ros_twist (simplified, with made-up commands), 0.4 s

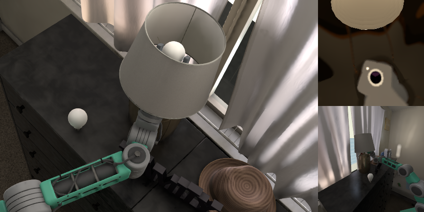R 473 -532 398, 52 -20 83, 52 85 -12, 66. Camera -161 -346 1271, 48 -15 -87, -2 -99 16

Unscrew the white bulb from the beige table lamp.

twist: {linear: {x: 0.006, y: 0.004, z: -0.001}, angular: {x: 0.00, y: 0.00, z: -1.21}}
gripper: {position: 0.056}
